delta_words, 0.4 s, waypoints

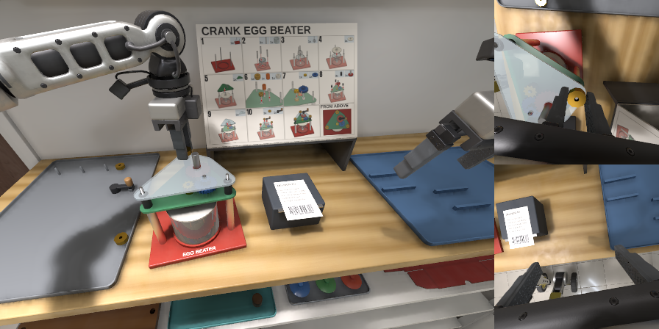R 293 193 255, -7 94 33, 98 0 20, 110. L -133 243 375, 0 100 0, 4 0 100, 25. Base. Camera 420, 0 60 80, 100 0 0

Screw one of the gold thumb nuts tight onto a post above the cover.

R right 0 L right 0 cw 35 close 25 B500500500
